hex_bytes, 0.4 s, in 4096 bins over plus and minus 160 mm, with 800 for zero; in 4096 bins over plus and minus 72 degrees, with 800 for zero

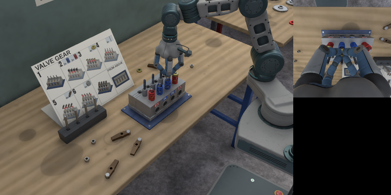R 86 802 1067, 0 100 0, -100 0 -3, 11, tips 0 -15 155, 15 0 156, 0 15 156, -15 0 156. Base. Camera 996, -1 67 75, 100 1 0

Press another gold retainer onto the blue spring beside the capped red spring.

801801823800800800FFF800800800800800800800800800800800800800800800
